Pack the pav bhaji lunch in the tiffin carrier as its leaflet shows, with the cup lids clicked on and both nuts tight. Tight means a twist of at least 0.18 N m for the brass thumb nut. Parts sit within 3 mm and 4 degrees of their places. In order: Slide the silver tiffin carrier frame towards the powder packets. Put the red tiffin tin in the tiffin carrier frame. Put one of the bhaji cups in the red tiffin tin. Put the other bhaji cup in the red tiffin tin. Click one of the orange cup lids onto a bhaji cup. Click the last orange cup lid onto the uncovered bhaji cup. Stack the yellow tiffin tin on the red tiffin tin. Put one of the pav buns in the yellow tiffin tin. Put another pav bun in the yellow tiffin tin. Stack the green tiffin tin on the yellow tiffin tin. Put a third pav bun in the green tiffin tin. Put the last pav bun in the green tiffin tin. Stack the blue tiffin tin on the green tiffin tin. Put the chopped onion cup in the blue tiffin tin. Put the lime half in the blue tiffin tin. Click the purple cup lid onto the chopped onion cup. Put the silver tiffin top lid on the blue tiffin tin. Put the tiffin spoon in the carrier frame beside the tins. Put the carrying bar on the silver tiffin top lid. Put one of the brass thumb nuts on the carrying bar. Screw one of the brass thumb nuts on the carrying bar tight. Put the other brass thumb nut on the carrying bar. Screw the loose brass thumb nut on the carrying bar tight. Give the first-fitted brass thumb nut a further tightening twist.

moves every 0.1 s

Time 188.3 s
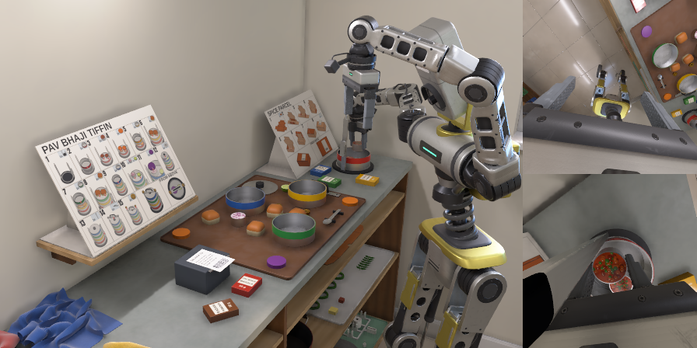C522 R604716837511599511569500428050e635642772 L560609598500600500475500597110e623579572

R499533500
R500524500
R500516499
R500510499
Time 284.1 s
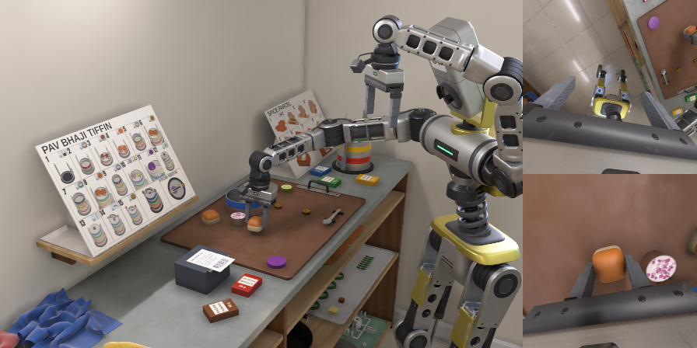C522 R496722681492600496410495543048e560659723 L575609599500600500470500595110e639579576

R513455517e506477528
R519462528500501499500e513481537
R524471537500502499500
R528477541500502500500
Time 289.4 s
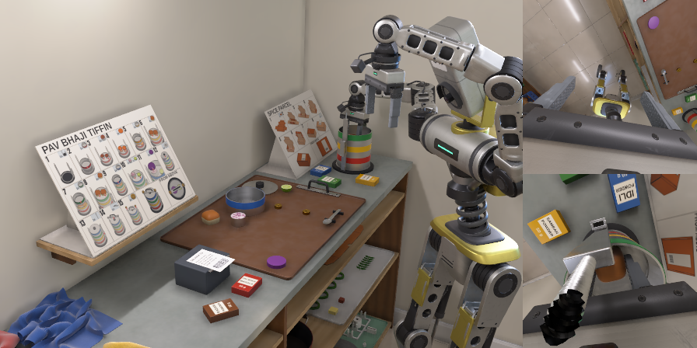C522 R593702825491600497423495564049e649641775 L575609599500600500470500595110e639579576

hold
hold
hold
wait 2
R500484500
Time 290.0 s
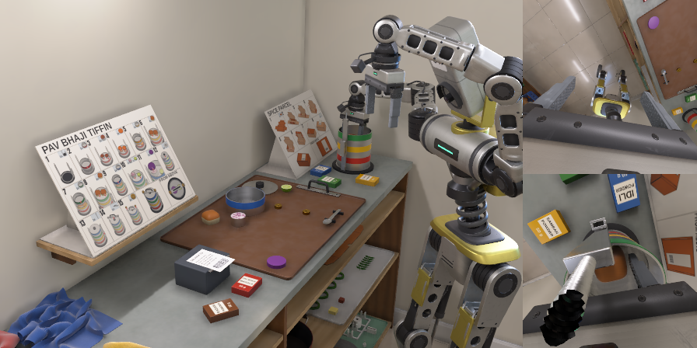C522 R593701825492600497423495564061e649641775 L575609599500600500470500595110e639579576

R500468500
R501457500
R500451500
R500449500
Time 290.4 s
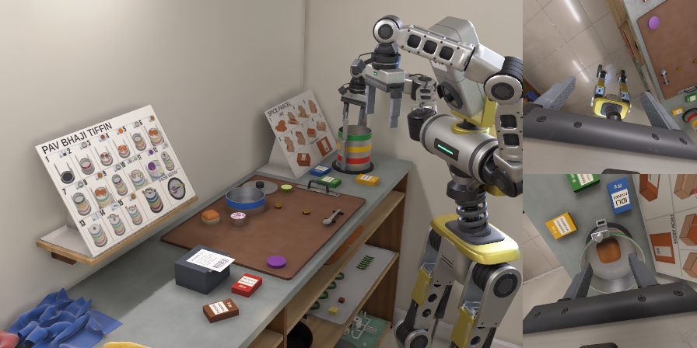C522 R594681825491600498423495564061e649635775 L575609599500600500470500595110e639579576

R500451500
R500461500
R499473500
R499486500
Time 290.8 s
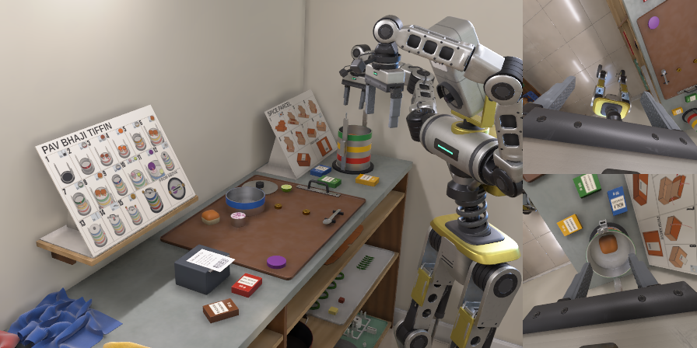C522 R594665825491600498423495564061e645629775 L575609599500600500470500595110e639579576

hold
hold
hold
B501500503
B505500512
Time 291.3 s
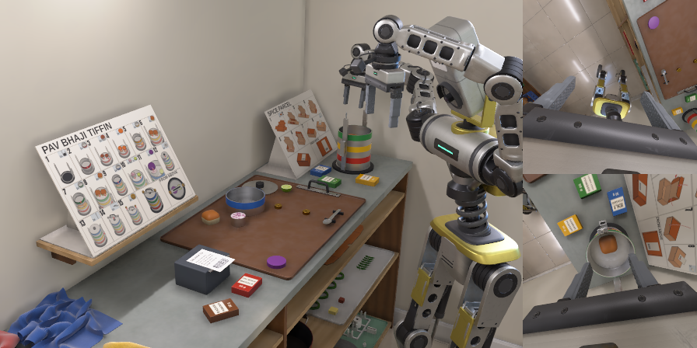C522 R593665825491600497423495564061e644629774 L575609599500600500470500595110e639579576

B509500524
R498500499 B514500537
R498500498 B518501548
L500500499 B521501557
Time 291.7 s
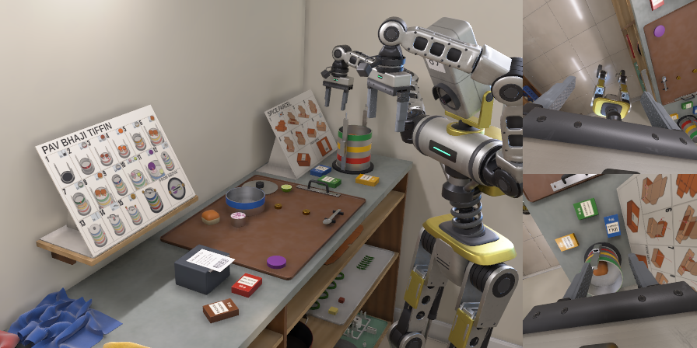C522 R569665815492600496417495555061e626629770 L576609588500600500460500592110e642579572

R499499499 B523502564
L501500499 B526502569
R499500499 B527502573
B527502574
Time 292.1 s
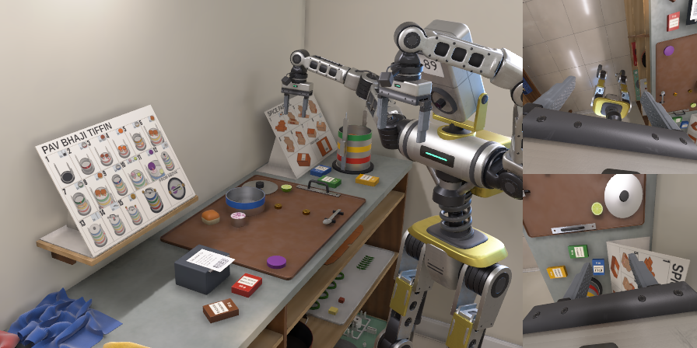C522 R527665787493600495407495536061e592629756 L582609567500600500441500581110e650579566

B526502573
B525501569
B524501564
B521501556
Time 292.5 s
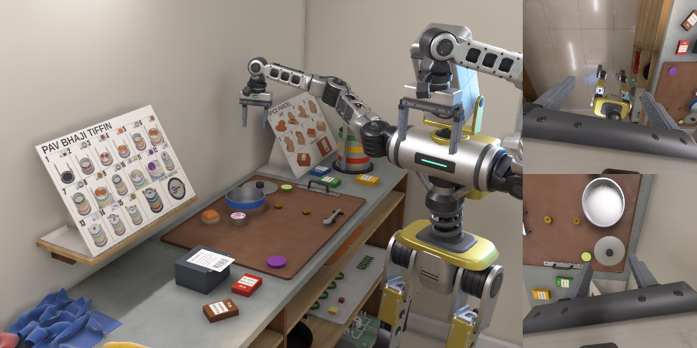C522 R491665751494600493401495515061e561629735 L592609548500600500425500567110e658579561

L500500500 B517501546
R502499502 B513501536
B509500524
L499500501 B504500511
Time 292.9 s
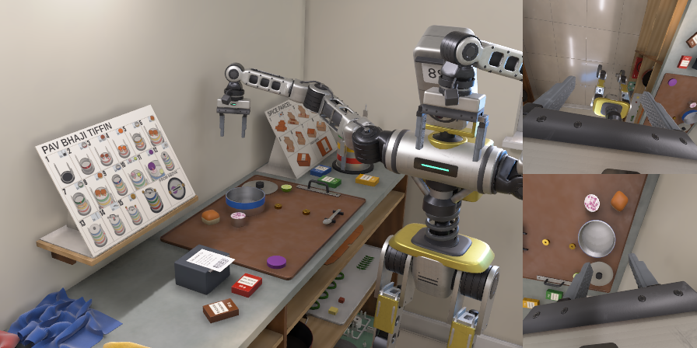C522 R476665730495600493400495504061e547629720 L598609539500600500419500558110e663579559

R500501502
hold
hold
hold
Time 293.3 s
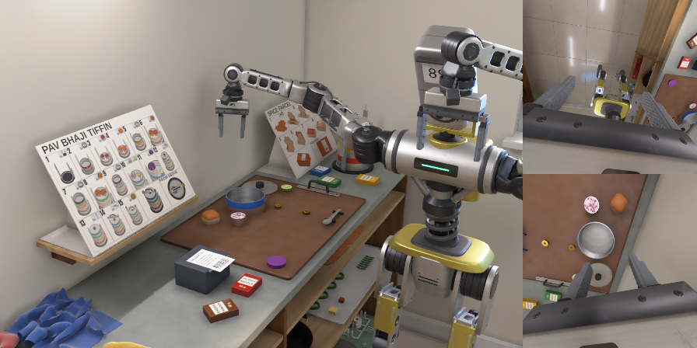C522 R475665729495600493400495503061e547629720 L599609539500600500418500557110e663579559

R495513493500506500511
R490526486500514500500
R486536480500518500500
R485541477500521500500
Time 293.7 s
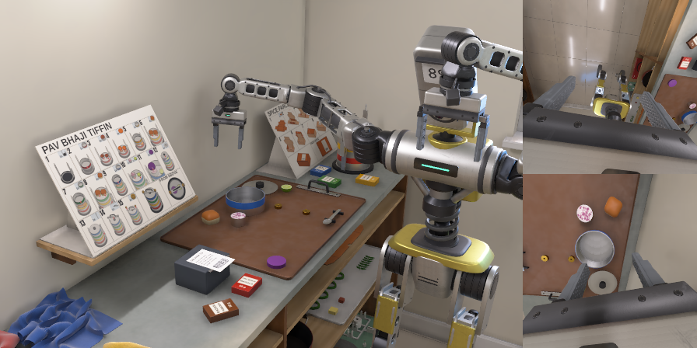C522 R471675723494600494402495521072e546632721 L599609538500600500418500557110e663579559

R485543476500522500500
R485543476500523500500
R484543477500523500500
R484543477500522500500
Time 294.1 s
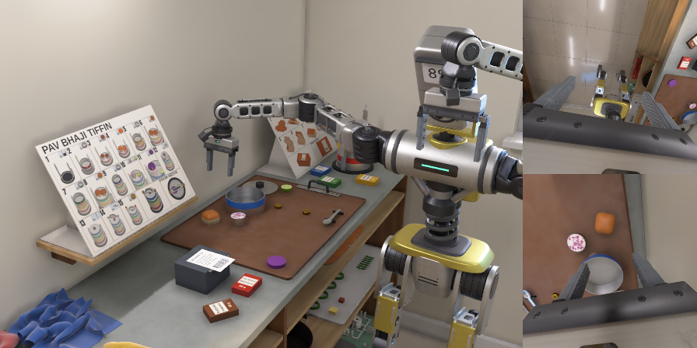C522 R464695712492600497415495553072e541637718 L599609538500600500418500557110e663579559

R485542477500522500500
R486540477500521500500
R488532482500517500500
R491523488500512501500
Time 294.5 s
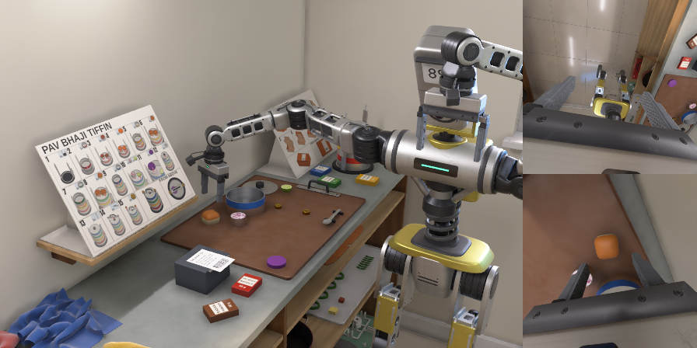C522 R458712703492600499435495576072e532641713 L598609538500600500418500557110e663579559

R496512494500506501500
R500503499500502500500
hold
R500499500
